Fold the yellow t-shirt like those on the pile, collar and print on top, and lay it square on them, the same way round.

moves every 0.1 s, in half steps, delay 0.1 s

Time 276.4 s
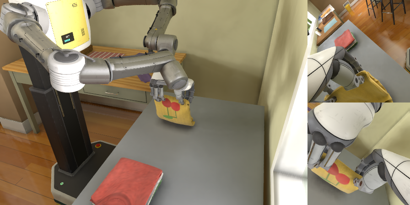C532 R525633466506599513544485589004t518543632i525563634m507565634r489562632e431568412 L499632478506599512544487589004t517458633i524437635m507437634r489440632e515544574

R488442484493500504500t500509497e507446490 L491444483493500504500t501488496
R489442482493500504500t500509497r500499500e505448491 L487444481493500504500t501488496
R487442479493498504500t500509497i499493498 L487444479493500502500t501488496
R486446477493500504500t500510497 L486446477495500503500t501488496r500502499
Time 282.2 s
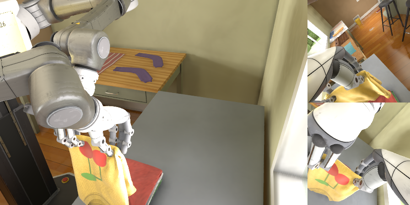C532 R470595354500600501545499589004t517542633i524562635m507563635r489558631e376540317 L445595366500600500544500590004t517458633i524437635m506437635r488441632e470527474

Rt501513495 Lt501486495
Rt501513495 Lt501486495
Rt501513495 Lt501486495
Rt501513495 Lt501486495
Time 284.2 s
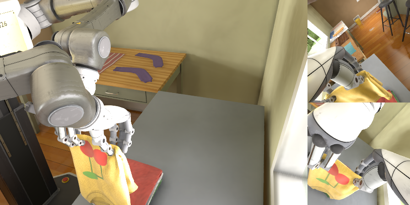C532 R470595354500600500545500589004t517542633i524562635m507563635r489558631e375541317 L445595367500600500544500590004t517458633i524437635m506437635r488441632e470527474

Rt501513495 Lt501486495
Rt501513495 Lt501486495
Rt501513495 Lt501486495
Rt501513495 Lt501486495
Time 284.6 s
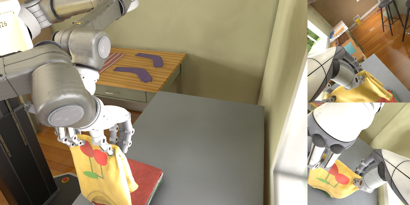C532 R470595354500600500545500589004t517542633i524562635m507563635r489558631e375541317 L445595367500600500544500590004t517458633i524437635m506437635r488441632e470527474

Rt501513495 Lt501486495
Rt501513495 Lt501486495
Rt501513495 Lt501486495
Rt501513495 Lt501486495
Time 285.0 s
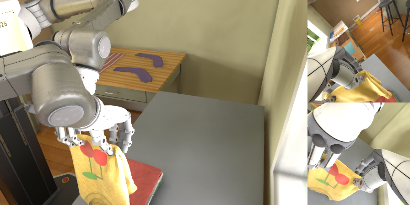C532 R470595354500600500545500589004t517542633i524562635m507563635r489558631e375541317 L445595367500600500544500590004t517458633i524437635m506437635r488441632e470527474

Rt501513495 Lt501486495
Rt501513495 Lt501486495
Rt501513495 Lt501486495
Rt501513495 Lt501486495
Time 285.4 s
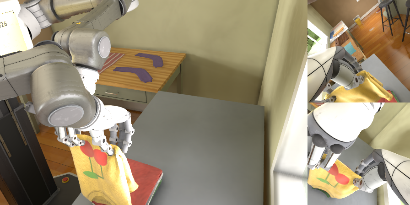C532 R470595354500600500545500589004t517542633i524562635m507563635r489558631e375541317 L445595367500600500544500590004t517458633i524437635m506437635r488441632e470527474

Rt501513495 Lt501486495
R498500501t501513495 L498500501t501486495
R496502499496500501500t501513495 L496502499496500501500t501486495
R495504494493500502500t501513495 L495504496493500502500t501486495
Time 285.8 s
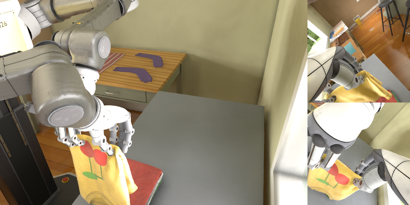C532 R470595354500600500545500590004t517542633i524562635m507563635r489558631e375541317 L445595367500600500544500590004t517458633i524437635m506437635r488441632e470527474

R494506492491500503500t501513495 L494508492491500503500t501486495
R495510488490500505500t501513495 L493510489490500505500t501486495
R493514488488498507500t501513495 L493516488488500507500t501486495
R493518488485498508500t501513495 L493518488485500508500t501487495
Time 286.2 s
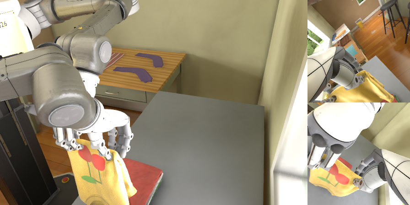C532 R469597352498600495545506589004t517542633i524562635m507563635r489558631e376540317 L444597364498600495544506589004t517458633i524437635m506437635r488441632e471530474

R494522492483500507500t501513495 L494522492483500507500t501487495
R497522497483500507500t501513495 L495522496483500507500t501487495
R496524501484500506500t501513495 L496526501483500507500t501487495
R498524501484500506500t501513495 L497528503486498506500t501487496m500506498
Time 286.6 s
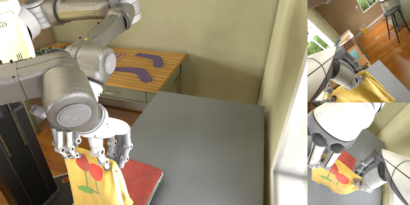C532 R468602349492598484543518588004t517542633i524562635m507563635r489558631e378540318 L443601361492598484544518588004t517457633i524437635m506437635r488441632e472538476

R499526502486500506500t501513495 L499528504486498506500t501487496
R499526504488500507500t501513495 L499526504486500506500t501487495e503538511
R499526504488500505500t501513495e523506515 L499526504488500505500t501486495r500502499e501536511
R499522504491500503500t501513495e517500513 L499522504491500503500t501486495i499511496
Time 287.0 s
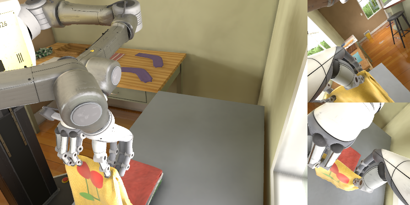C532 R468607348487596475542528586004t517542633i524562635m507562635r489558631e381541320 L442607361487596474542529586004t517457633i524437635m507438636r488441632e473546479

R499514504493500502500t501513495e515502511 L497516503493500502500t501487495
R497512503t501513495 L496514505495500503500t501487495
R499502504498500501500t501513495 Lt501487495
Rt501513495 Lt501487495
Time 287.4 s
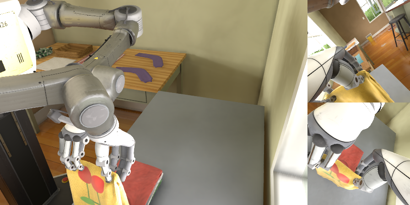C532 R468611348485594470542533585004t517542633i524562635m507562635r489558631e383540322 L443611361485594469542534584004t517457633i525437635m507438636r488442632e473551481

Rt501513495 L497498503t501487495
Rt501513495 Lt501487495
Rt501513495 Lt501487495
Rt501513495 L497498503t501487495
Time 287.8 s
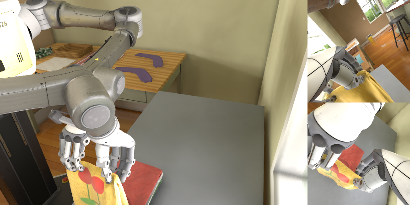C532 R468612348485594469541534584004t517542633i524562635m507562635r489558631e384541322 L442612361485594469541534584004t517457633i525437635m507438636r488442632e473552481

Rt501513495 Lt501487495
Rt501513495 Lt501486495
Rt501513495 Lt501486495
Rt501513495 L495498503t501487495
Rt501513495 Lt501487495
Rt501513495 Lt501487495
Rt501513495 Lt501486495
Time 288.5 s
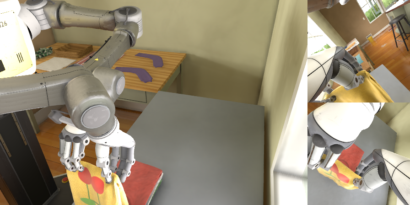C532 R468612348485594469541534584004t517542633i524562635m507562635r489558631e384541322 L442612361485594469541534584004t517457633i525437635m507438636r488442632e473552481

Rt501513495 Lt501486495
Rt501513495 Lt501487495
R499500502t501513495 Lt501487495
Rt501513495 L497500503t501487495
R498504501498500499500t501513495 L497504503498500499500t501486495
R498512501496500501500t501513495 L495512503498500501500t501486495
R498518501495500503500t501513495 L495518503495500503500t501487495
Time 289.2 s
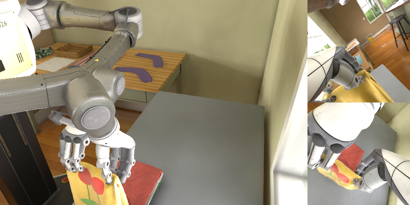C532 R468612348485594469541534584004t517542633i524562635m507562635r489558631e384541322 L442612361485594469542535584004t517457633i525437635m507438636r488442632e473552481

R501516504495500503500t501513495 L498518506493500502500t501487495
R502512513493500502500t501513495 L502514513493500502500t501487495
R508508528493500502500t501513495 L507508525493500502500t501487495
R514504538493500502500t501513495 L512504537493500502500t501487495
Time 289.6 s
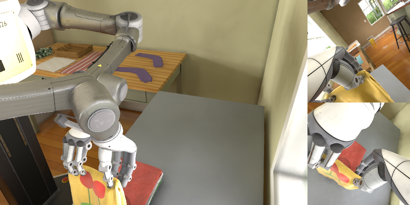C532 R468616349483592465541539583004t517542633i524562635m507562635r489558631e386543323 L443616362483592465541539583004t517457633i525437635m507438636r488442632e473557483

R516504543493500502500t501513495 L516504544495498503500t501487495
R516504544493498502500t501513495 L514504544495500503500t501487495
R515504540493500502500t501513495 L513504539495500503500t501487495
R514504536493500502500t501513495e538500532 L514506538493500504500t501487495
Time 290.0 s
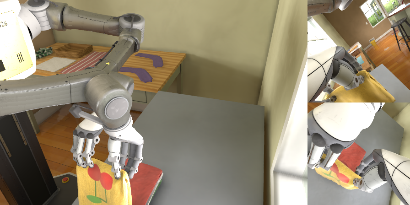C532 R472618357481590461539543581004t517542633i524562635m507562635r489558631e392543328 L447617370481590461540543581004t517457633i525437635m507438636r488442632e474561492

R514506536495500503500t501513495 L512508535493500504500t501487495
R514508536495500503500t501513495 L512508537494500505500t501487495
R514508536493500502500t501513495 L512506535495500503500t501487495e493532536
R512508535493500502500t501513495 L512508535493500502500t501487495e491534535
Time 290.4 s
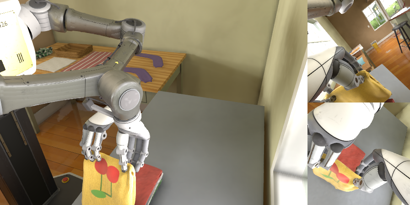C532 R475619363479588458539547579003t517542633i524562635m507562635r489558631e398543334 L449619376479588457539547579003t517457633i525437635m507438636r488442632e474567501

R512508535493500502500t501513495 L511510533493500502500t501487495
R513510533493500502500t501513495 L511512533495500503500t501487495
R511512533493498502500t501513495 L512512531495500503500t501487495
R512514531493500502500t501513495 L512514531494500505500t501487495
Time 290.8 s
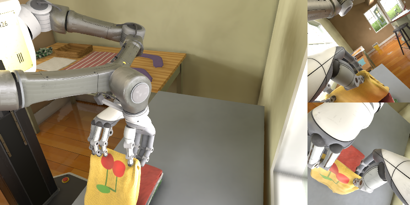C532 R479622370477585453538552577003t517542633i524562635m507562635r489558631e404544340 L453622383477585453538552577003t517457633i525437635m507438636r488442632e472573510

R512516531493500502500t501513495 L512516531493500504500t501487495
R512516531495500503500t501513495 L512518531493500502500t501487495
R510518530495500503500t501513495 L510518530495500503500t501487495
R510520528496500501500t501513495 L508520528495500503500t501487495
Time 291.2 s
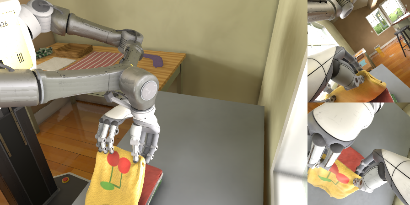C532 R481625376475583450536556574003t517542633i524562635m507562635r489558631e409547348 L456625388475583450536556574003t517457633i525437635m507438636r488442632e469582517

R509520526494500500500t501513495 L509520526495500503500t501487495
R508518523496500501500t501513495 L508520523496500501500t501487495
R505516518496500501500t501513495e517510534 L505516518498500501500t501487495
R502512513t501513495 L503512511498500501500t501487495
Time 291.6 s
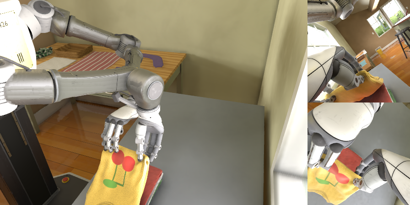C532 R484629382474581447536559572003t517542633i524562635m507562635r489558631e413550355 L458630394474580447535559572003t517457633i525437635m507438636r488442632e465589522

R500504506t501513495 L500504506t501487495
R499502504t501513495 L499502504t501487495
Rt501513495 Lt501487495
Rt501513495 Lt501487495
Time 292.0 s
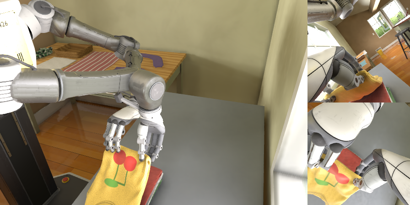C532 R485631383474580446536560572003t517542633i524562635m507562635r489558631e414550357 L459631396473580446535560572003t517457633i525437635m507438636r488442632e463591523

R496498499499500502500t501513495 Lt501487495
Rt501513495 L496498499t501487495
Rt501513495 Lt501487495
Rt501513495 Lt501487495
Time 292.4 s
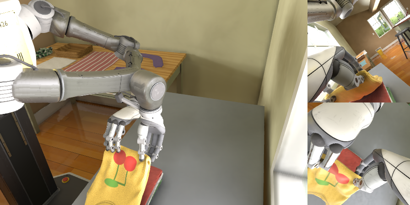C532 R485631383473580446535560571003t517542633i524562635m507562635r489558631e415551358 L459631396473580446535560572003t517457633i525437635m507438636r488442632e463591523

Rt501513495 Lt501487495
R495496496t501513495 L497498497t501487495
R495498494t501513495 L497498495t501487495e503498490
Rt501513495 Lt501487495e505496491
Rt501513495 Lt501487495
Rt501513495 Lt501487495
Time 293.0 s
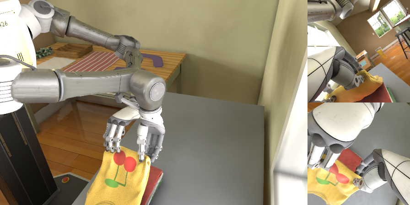C532 R485631383473580446535560571003t517542633i524562635m507562635r489558631e415551358 L459631395473580446535560572003t517457633i525437635m507438636r488442632e464590523

Rt501513495 Lt501487495
Rt501513495 Lt501487495
Rt501513495 Lt501487495
Rt501513495 Lt501487495
Rt501513495 Lt501487495
R498498501t501513495 Lt501487495
Rt501513495 L498500501t501487495
R498504506t501513495 L498504506t501487495
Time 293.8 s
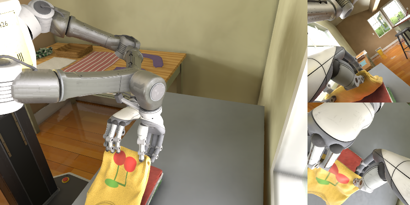C532 R485631383473580446535560572003t517542633i524562635m507562635r489558631e415551358 L459631395473580446535560572003t517457633i525437635m507438636r488442632e464590523

R501510511t501513495 L501510511498500499500t501487495
R504518516t501513495 L506518516t501487495
R506524521498500499500t501513495 L508524521498500501500t501487495
R508528523t501513495 L510528524498500501500t501487495
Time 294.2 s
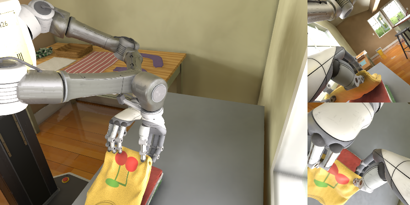C532 R486633385473580446535560571003t517542633i524562635m507562635r489558631e416553360 L460633397473579445535561571003t517457633i525437635m507438636r488442632e463592524

R510530524t501513495 L507532525498500501500t501487495
R508532523498498499500t501513495 L508532523t501487495
R506532523t501513495 L508532523498500501500t501487495
R506532521t501513495 L508532521t501487495
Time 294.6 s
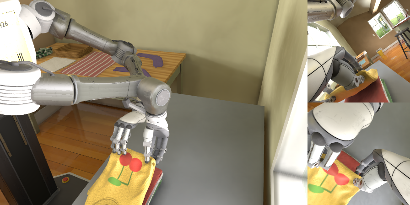C532 R489641390473579444534562571003t517542633i524562635m507562635r489558631e418558367 L463641403473578444534563570003t517457633i525437635m507438636r488442632e459598527

R506532521t501513495 L506536521t501487495
R506532521t501513495 L507534519t501487495e489516495
R505532518t501513495 L505534518500500500500t501487495e489516495
R504530516t501513495 L506530516498500499500t501487495e490516493
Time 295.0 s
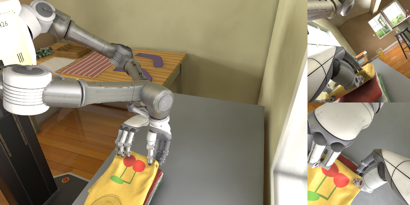C532 R491648394473579445535562571003t517542633i524562635m507562635r489558631e420563375 L465648407472577443534563569003t517457633i525437635m507438636r488442632e455603528

R500526513t501513495 L505526512t501487495e490516493
R500516508t501513495 L502518507t501487495e494512492
R499508504t501513495 L499510504500500500500t501487495e498508491
R498502499t501513495 L498504501t501487495
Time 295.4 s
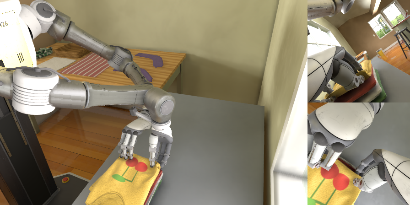C532 R492653397473579444534562571003t517542633i524562635m507562635r489558631e420568382 L466653409472577442534564569003t517457633i525437635m507438636r488442632e453605528

Rt501513495 Lt501487495
R494498500t501513495 Lt501487495
Rt501513495 Lt501487495
Rt501513495 Lt501487495
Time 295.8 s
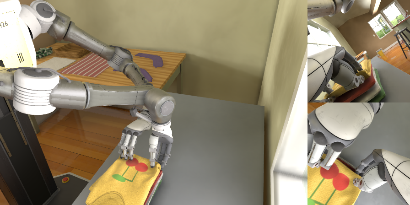C532 R492654397473579444535562571003t517542633i524562635m507562635r489558631e420568383 L466654410472577442534564569003t517457633i525437635m507438636r488441632e453606528

R496498501t501513495 Lt501487495
R497498503t501513495 L499498502t501487495
R498498506t501513495 L500498506t501487495
R500498508t501513495 L502500509t501487495
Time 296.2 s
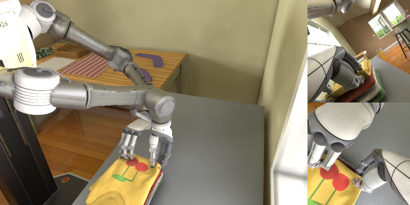C532 R492654397473579444535562571003t517542633i524562635m507562635r489558631e420568383 L466654410472577442534564569003t517457633i525437635m507438636r488441632e453606528

R500498508500502500500t501513495 L502500509t501487495
R500498508t501513495 L502500509t501487495
R500498508500500500500t501513495 L502498509t501487495
R498498506t501513495 L500498506t501487495
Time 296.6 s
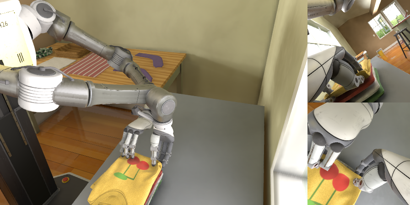C532 R493654399473579445535562571003t517542633i524562635m507562635r489558631e421569387 L467654412472577442534564569003t517457633i525437635m507438636r488441632e452606529

Rt501513495 L499498504t501487495
Rt501513495 Lt501487495
R494496500t501513495 Lt501487495
Rt501513495 Lt501487495
Rt501513495 Lt501487495
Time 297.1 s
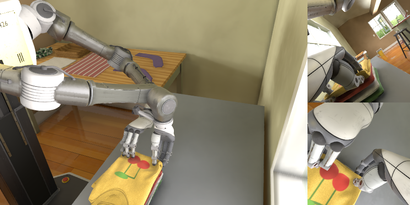C532 R494654400473579445535562571003t517542633i524562635m507562635r489558631e421569389 L468654413472577442534564569003t517457633i525437635m507438636r488441632e452606529

Rt501513495 L498498501t501487495
Rt501513495 Lt501487495
R492496498t501513495 L498498501t501487495
Rt501513495 Lt501487495
Rt501513495 Lt501487495
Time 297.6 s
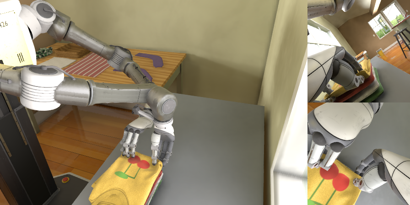C532 R494654400473579445535562571003t517542633i524562635m507562635r489558631e421569389 L468654413472577442534564569003t517457633i525437635m507438636r488441632e452606530

Rt501513495 Lt501487495
Rt501513495 Lt501487495
Rt501512496 Lt501488496i499510497
Rt501511496i499493498 Lt500491497i499509497m499504497
R494496500t501510496i499494498 Lt500492498i499508498m500504498
Rt500508498i499495499m500497499r500501500 Lt500494498i499506498m500503498r500501499
Rt500502500i500499500m500500499r500504500 Lt500499500i500502499m500500499r500497499
Rt499496501i501502500m500502500r500507500 Lt499504501i500498500m500498500r500494499
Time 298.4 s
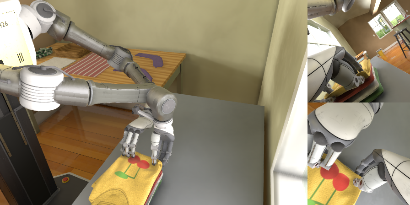C532 R494654400473579445535562571004t517542633i524562635m507562635r489558631e421569389 L468654413472577442534564569004t517458633i525438636m507438635r488441632e452606530

Rt499494501i501503500m500503500r500507500 Lt499505501i500497500m500497500r500493500
Ri500503500r500504500 L498498499t499505501
Ri500501500m500501500r500501500 Lt500502500i500500499m499500500r500499500
Rt499496500i500503500m500503500r500503500 Lt499503500i500497500m500497500r500497500
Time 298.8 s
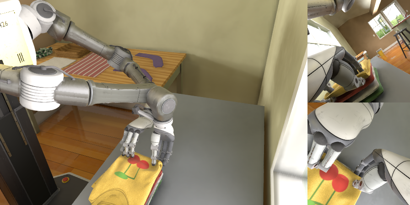C532 R494654400473579445535562571012t516537634i525565635m507565635r489565631e421569389 L468654413472577442534564569012t516464634i525435636m507435635r488434631e452606530

Ri500503500 Lt500503500
R494494498r500503500
Rt500499500i500501500r500501500 Lt500500499i500499500m500499500r501500500
Rt500497500i500503500m500503500r500504500 Lt500503500i500497500m500497500r501497500
